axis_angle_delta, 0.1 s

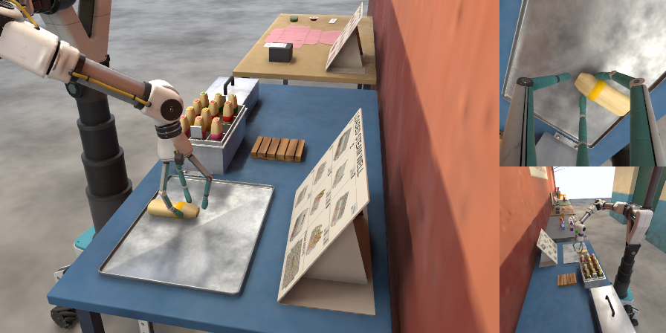R 524 -224 37, 17 5 -98, -95 -25 -17, 57, tips 0 -34 199, 31 18 199, -30 18 200. Base. Camera 1107 -1009 689, -41 77 -49, 89 46 -1

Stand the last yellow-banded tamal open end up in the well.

position: 0.0 0.0 -1.2; rotation: 0.08 -0.98 -0.20 0.1; gripper: 4.9; thumb: 0.0 0.4 0.0; index: -0.3 -0.2 0.0; middle: 0.4 -0.2 0.0
base: 0.0 0.0 0.0
